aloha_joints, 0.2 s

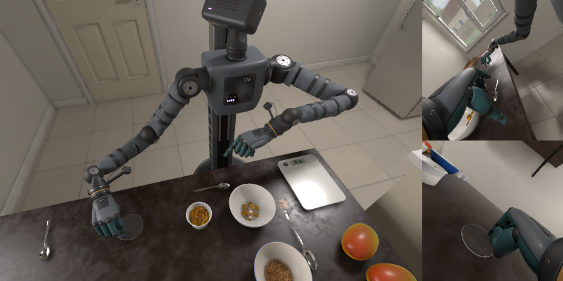R joints 6 41 41 66 92 -68 -73, 450 -495 765, 55 16 -82, 78 24 58, 0, tips 21 44 81, 17 47 124, 6 44 74, -10 40 66, -22 38 60. L joints 74 47 -84 132 79 -34 -2, 298 -52 852, 4 -37 -93, -8 92 -37, 72, tips 15 12 123, 16 -105 124, 6 -44 74, -10 -40 66, -21 -39 60. Torso joints 597. Camera 764 -272 1464, -67 16 -73, 25 97 -1
[1.296, 0.829, -1.467, 2.312, 1.386, -0.593, -0.030, 0.75, 0.015, 0.012, 0.123, 0.016, -0.105, 0.124, 0.006, -0.044, 0.074, -0.010, -0.040, 0.066, -0.021, -0.039, 0.060, 0.106, 0.710, 0.722, 1.148, 1.601, -1.188, -1.273, 0.00, 0.021, 0.044, 0.081, 0.017, 0.047, 0.124, 0.006, 0.044, 0.074, -0.010, 0.040, 0.066, -0.022, 0.038, 0.060, 0.597]

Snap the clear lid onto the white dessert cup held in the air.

[1.296, 0.828, -1.466, 2.312, 1.386, -0.593, -0.030, 0.74, 0.015, 0.012, 0.123, 0.015, -0.106, 0.124, 0.006, -0.044, 0.074, -0.010, -0.040, 0.066, -0.021, -0.039, 0.060, 0.022, 0.678, 0.750, 1.258, 1.638, -1.268, -1.267, 0.00, 0.021, 0.045, 0.081, 0.017, 0.048, 0.124, 0.006, 0.043, 0.074, -0.010, 0.040, 0.067, -0.022, 0.038, 0.060, 0.597]
